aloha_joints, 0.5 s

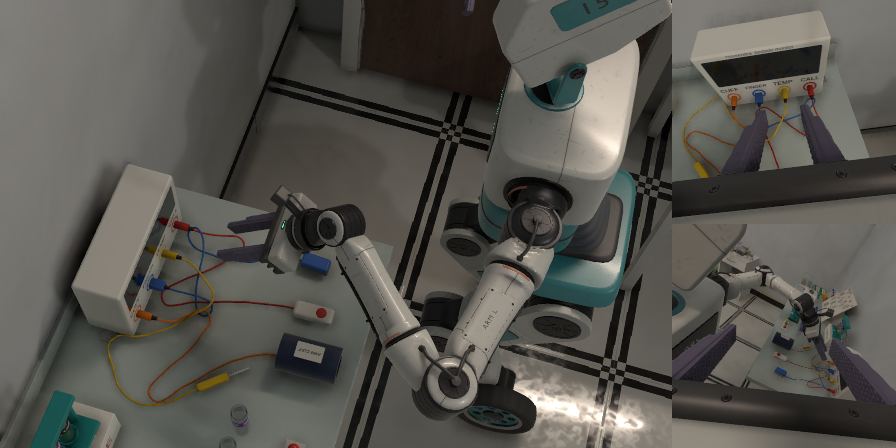R joints 81 31 -14 109 -58 88 -16, 308 -53 453, -8 94 -33, 95 17 26, 128. L joints 92 79 -79 124 -118 66 49, 542 342 172, 75 -1 -66, -1 -100 0, 45. Torso joints 274. Base. Camera 191 1084 1779, 10 -45 -88, -96 -27 3
[1.610, 1.381, -1.380, 2.165, -2.054, 1.155, 0.862, 0.36, 1.416, 0.542, -0.243, 1.910, -1.018, 1.531, -0.287, 1.00, 0.274, 0.000, 0.000, 0.000]

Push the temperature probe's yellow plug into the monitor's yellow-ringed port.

done
